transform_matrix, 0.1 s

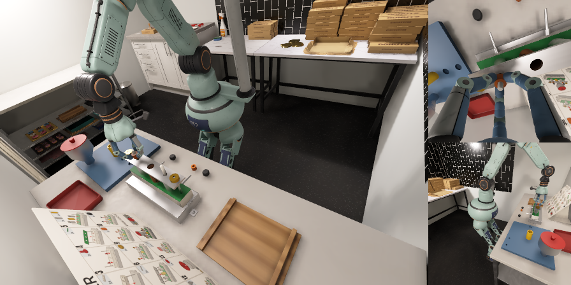R 448 77 972, 0 -1 -100, 76 65 -1, 15, tips 0 -14 146, 14 8 146, -15 9 147. Base. Camera 633 653 1397, -54 -53 -65, -58 79 -17
matrix: -0.650 0.760 -0.003 0.448 0.760 0.650 -0.006 0.077 -0.003 -0.006 -1.000 0.972; gripper: 0.015; thumb: 0.000 -0.014 0.146; index: 0.014 0.008 0.146; middle: -0.015 0.009 0.147
base: 0.000 0.000 0.000

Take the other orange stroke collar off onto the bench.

matrix: -0.650 0.760 -0.004 0.448 0.760 0.650 -0.006 0.077 -0.002 -0.007 -1.000 0.993; gripper: 0.001; thumb: 0.000 -0.003 0.140; index: -0.001 0.000 0.138; middle: 0.001 0.000 0.138
